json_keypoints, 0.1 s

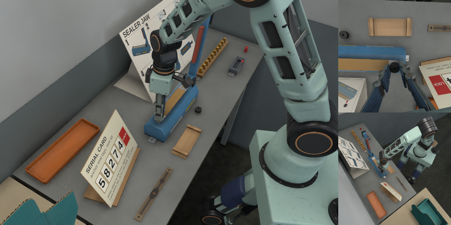R 379 -234 111, 0 0 -100, 13 99 0, 25. Base. Camera 359 462 841, -1 -69 -72, -99 -7 8
{"arm": {"points": [378.8, -233.8, 230.5, 375.7, -255.9, 110.5, 381.7, -211.6, 110.5]}, "base": [0.0, 0.0, 0.000]}

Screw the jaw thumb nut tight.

{"arm": {"points": [378.9, -233.8, 231.5, 375.0, -251.6, 111.6, 380.8, -217.0, 111.4]}, "base": [-0.1, 0.3, 0.000]}
